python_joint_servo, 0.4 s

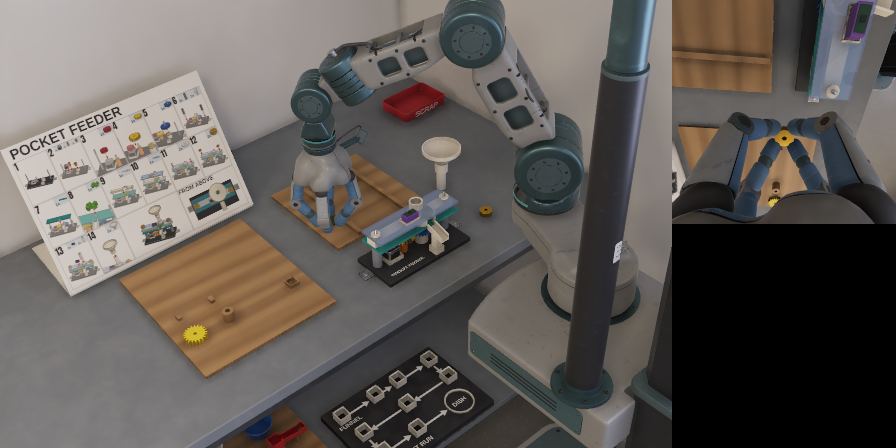R joints 20 -63 21 102 0 57 -96, 502 203 119, 0 -1 -100, -75 66 0, 19, tips 0 -19 157, 20 0 157, 0 20 156, -19 0 157. Torso joints 564. Base. Camera -590 934 1148, 65 -44 -62, -61 -79 -8
arm.servo_j([0.353, -1.092, 0.370, 1.778, 0.001, 1.001, -1.680])
arm.gripper.move(0.019)
arm.move_thumb(0.000, -0.019, 0.157)
arm.move_index(0.020, 0.000, 0.157)
arm.move_middle(0.000, 0.020, 0.156)
arm.move_ring(-0.019, 0.000, 0.157)
torso.move(0.564)
base.move(0.000, 0.000, 0.000)

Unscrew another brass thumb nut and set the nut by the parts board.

arm.servo_j([0.265, -0.982, 0.484, 1.791, -0.001, 0.867, -0.891])
arm.gripper.move(0.004)
arm.move_thumb(0.000, -0.005, 0.150)
arm.move_index(0.000, 0.000, 0.146)
arm.move_middle(0.000, 0.001, 0.146)
arm.move_ring(0.000, 0.000, 0.147)
